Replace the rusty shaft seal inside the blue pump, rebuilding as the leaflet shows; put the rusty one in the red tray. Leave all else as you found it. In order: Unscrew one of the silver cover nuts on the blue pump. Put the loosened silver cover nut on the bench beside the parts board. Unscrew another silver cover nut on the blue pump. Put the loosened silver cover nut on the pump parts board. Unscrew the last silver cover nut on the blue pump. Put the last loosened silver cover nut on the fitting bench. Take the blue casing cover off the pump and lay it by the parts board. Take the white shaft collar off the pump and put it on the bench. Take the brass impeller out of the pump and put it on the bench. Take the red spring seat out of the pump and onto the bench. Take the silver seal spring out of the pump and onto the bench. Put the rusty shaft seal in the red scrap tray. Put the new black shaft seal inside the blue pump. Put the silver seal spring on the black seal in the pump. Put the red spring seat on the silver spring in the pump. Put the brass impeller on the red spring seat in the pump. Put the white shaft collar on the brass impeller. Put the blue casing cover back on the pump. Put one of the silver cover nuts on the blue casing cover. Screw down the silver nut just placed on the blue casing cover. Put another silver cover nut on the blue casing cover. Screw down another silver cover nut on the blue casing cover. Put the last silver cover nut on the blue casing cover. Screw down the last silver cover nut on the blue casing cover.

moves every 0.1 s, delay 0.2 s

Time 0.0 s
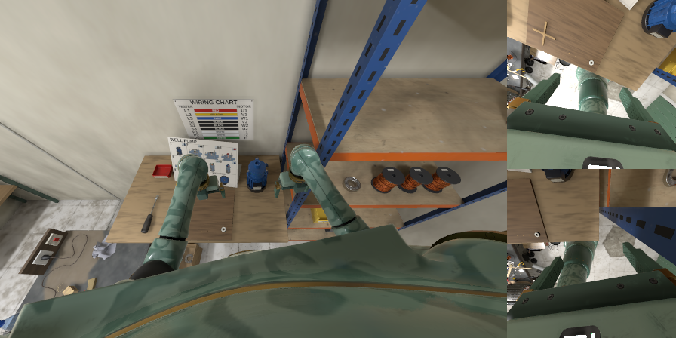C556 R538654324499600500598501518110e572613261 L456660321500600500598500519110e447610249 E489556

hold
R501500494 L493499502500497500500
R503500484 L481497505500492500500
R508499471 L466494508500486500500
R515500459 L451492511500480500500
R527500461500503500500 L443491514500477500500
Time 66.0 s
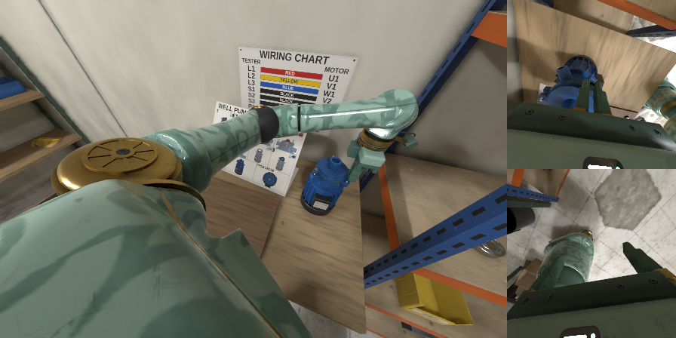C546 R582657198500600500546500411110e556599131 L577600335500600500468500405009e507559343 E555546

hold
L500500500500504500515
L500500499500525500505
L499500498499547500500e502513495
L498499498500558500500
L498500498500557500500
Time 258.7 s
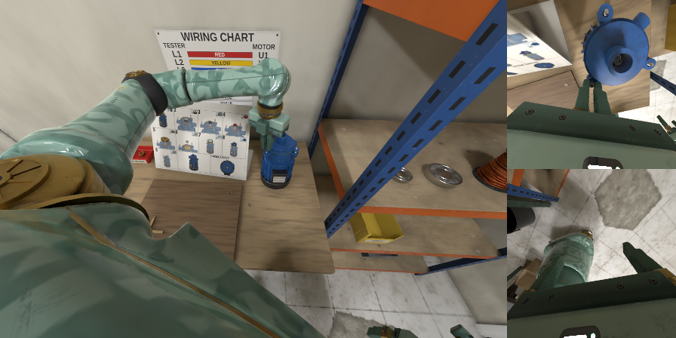C550 R587656227500600500572500431110e584598155 L513599354500600500573500431009e442549343 E536550

L499499501500547500500
L500499501500528500514
L500499499500493500505
L500500498500459500500e499495501
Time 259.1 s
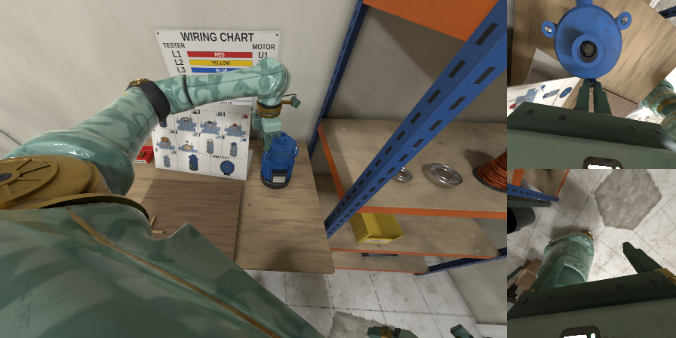C550 R587655227500600500572500431110e584598155 L513599354500600500507500400009e442552342 E536550

L500500498500443500500
L501500498500442500500
L501499498500454500500
L501499499500471500486
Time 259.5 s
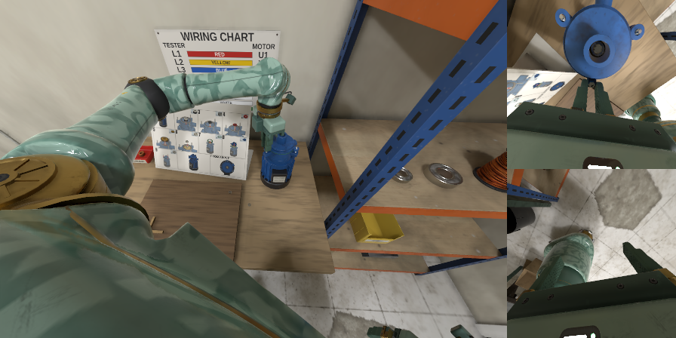C550 R587655227500600500572500431110e585597155 L513598354500600500568500427014e442548343 E536550

L499499500500507500500
L499499501500541500500
L499499501500557500500
L499499501500558500500
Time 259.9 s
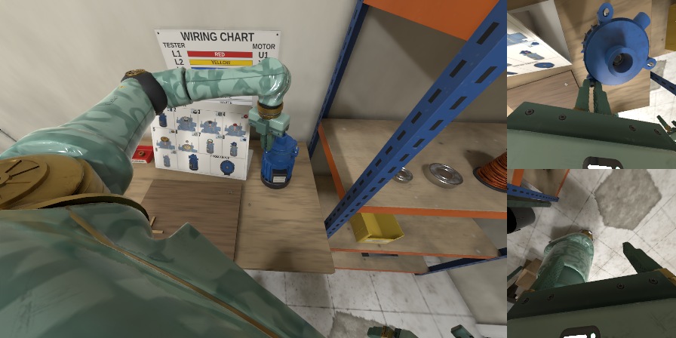C550 R587655227500600500572500431110e584597155 L513598354500600500565500424009e442548343 E536550

L500499501500547500500e501512498
L500499501500529499515
L500499500500493499505
L500500498500459500500
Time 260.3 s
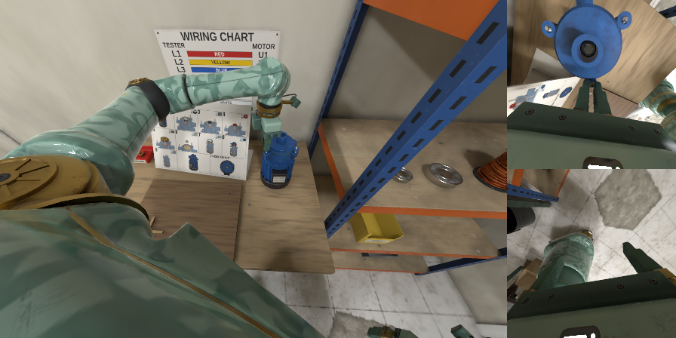C550 R587655227500600500572500431110e584597155 L513599354500600500506500400011e442552342 E536550

L501500498500443501500
L501500498500442500500
L501499498500453500500
L500499499500471500486
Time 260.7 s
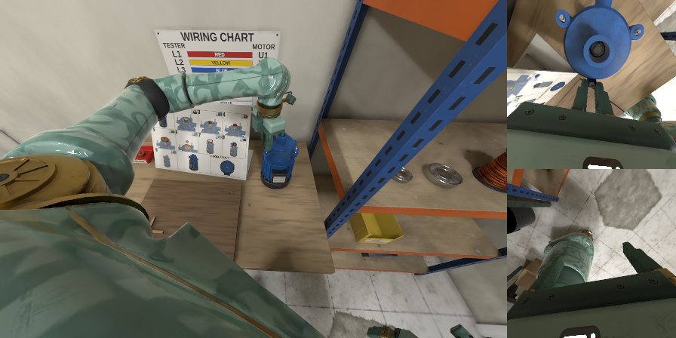C550 R587655227500600500572500431110e584598155 L513599354500600500560500420014e442548343 E536550

L500499500500507500500
L499500500499541500500
L499500501499557499500
L499500502500559499500e500515498
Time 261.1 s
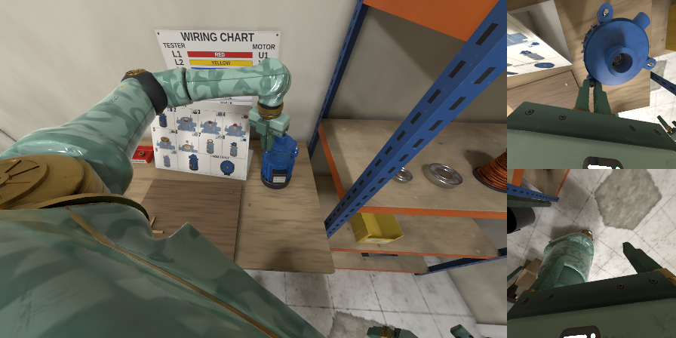C550 R587655227500600500572500431110e584598155 L513599354500600500573500432009e442548343 E536550

L499500501500548500500
L500500501500528500514
L500500500500493500505
L500500498500459500500
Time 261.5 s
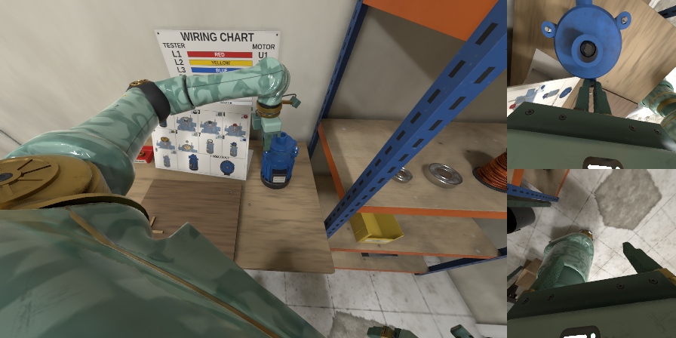C550 R587655227500600500572500431110e584598155 L513599355500600500504500400017e442552342 E536550

L501499498500443500500
L501499498500442500500
L501499498500453500500
L500500499500471500486
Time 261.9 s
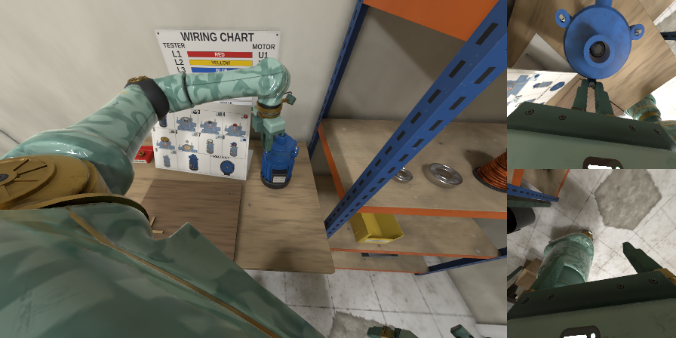C550 R587655227500600500572500431110e584598155 L513599354500600500560500420014e442548343 E536550

L499500500500507500500
L499500500500541500500e501510499
L499500501500557500500
L499500502500558500500
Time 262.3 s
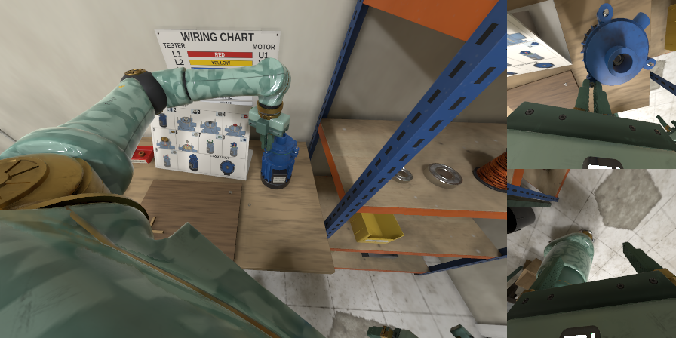C550 R587655227500600500572500431110e584598155 L513599354500600500565500424009e442548343 E536550

L499500501500548500500
L500500501500530500514
L500500500500493500505
L500500498500459500500
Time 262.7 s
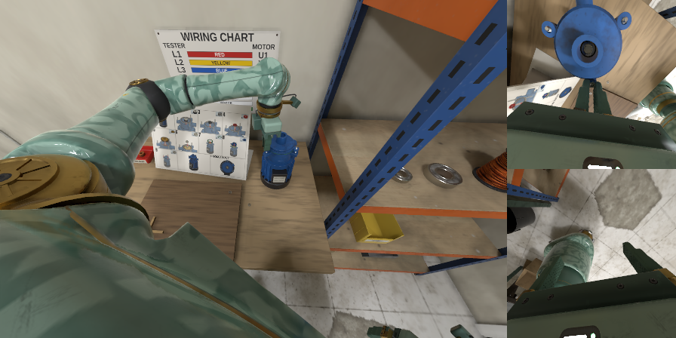C550 R587655227500600500572500431110e584598155 L513599355500600500503500400017e442552342 E536550

L500499498500443500500e499492501
L501499498500442500500
L501499498500453500500
L501499499500471500486
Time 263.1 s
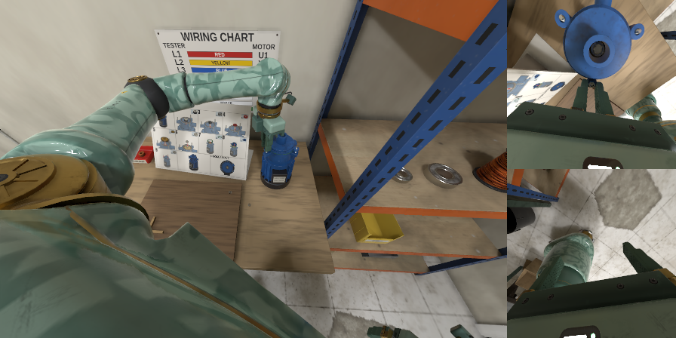C550 R587655227500600500572500431110e584598155 L513599354500600500560500420014e442549343 E536550

L499500500500507500500
L499500501500541500500
L499500501500557500500
L499500502500557500500
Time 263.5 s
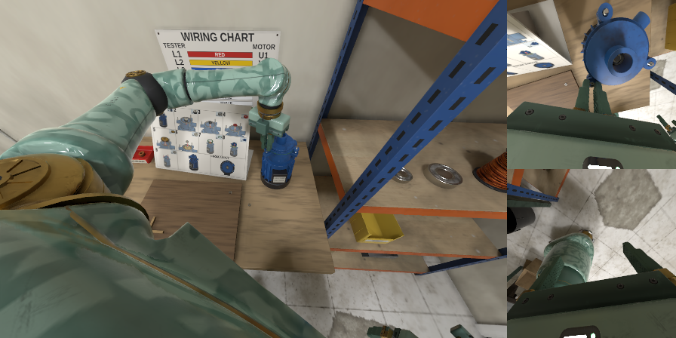C550 R587655227500600500572500431110e584598155 L513599354500600500573500431009e442548343 E536550

L499499502500547500500
L500499501500530500514
L500500500500493500505
L500500498500459500500e500495501
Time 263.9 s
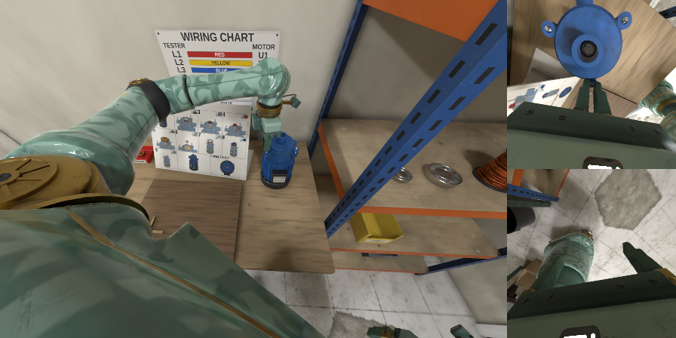C550 R587655227500600500572500431110e584598155 L513599355500600500503500400020e442552342 E536550

L501500498500443500500
L501499498500442500500
L501499498500453500500
L500499499500471500486
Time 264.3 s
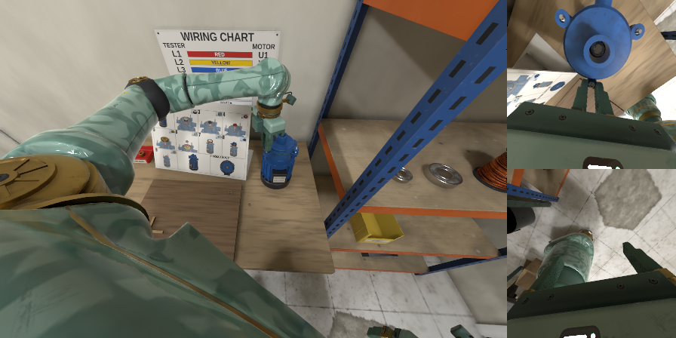C550 R587655227500600500572500431110e584598155 L513599354500600500568500426014e442548343 E536550

L499499500500507500500
L499499501500541500500
L499499501500557499500
L499499502500558499500
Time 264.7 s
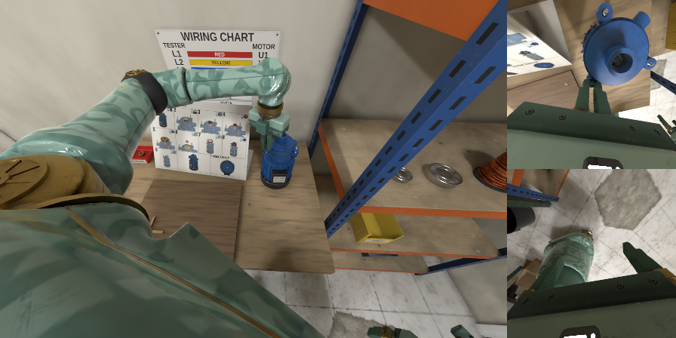C550 R587655227500600500572500431110e584597155 L513599354500600500573500431009e442548343 E536550

L499499502500546500500e501512498
L500499501501533500500
L500499501501518500500
hold
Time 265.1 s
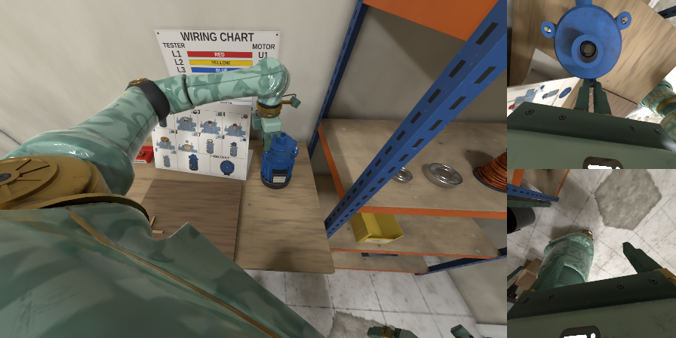C550 R587655227500600500572500431110e584598155 L513599354500600499506499400009e442553342 E536550

hold
L500499499500475500515
L500499498500450500505
L501500498500441500500
